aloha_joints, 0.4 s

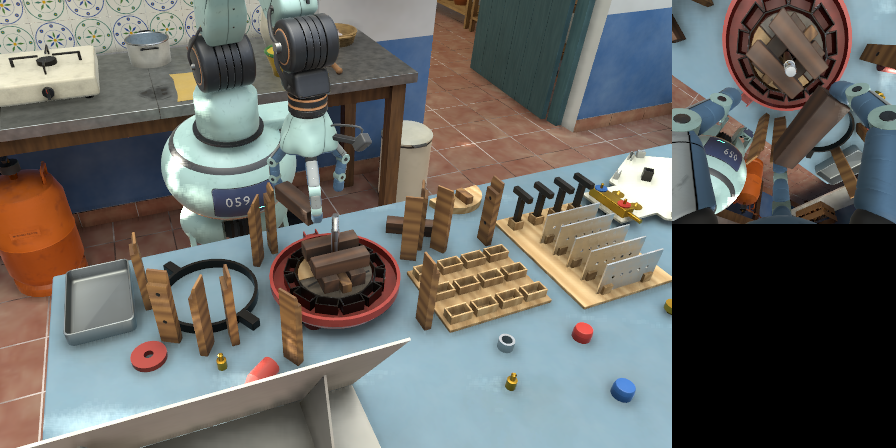R joints -7 9 113 -1 51 82, 411 53 197, 1 0 -100, 27 -96 0, 103, tips 0 -57 148, 55 26 146, -55 26 146. Torso joints 280. Base. Camera 1129 -180 687, -75 29 -59, 36 93 1
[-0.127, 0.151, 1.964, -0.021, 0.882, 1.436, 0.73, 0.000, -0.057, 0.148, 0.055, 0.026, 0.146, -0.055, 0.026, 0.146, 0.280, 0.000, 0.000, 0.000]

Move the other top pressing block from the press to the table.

[-0.151, -0.132, 2.279, -0.023, 0.860, 1.092, 0.62, 0.000, -0.057, 0.148, 0.038, 0.022, 0.147, -0.039, 0.022, 0.147, 0.280, 0.000, 0.000, 0.000]
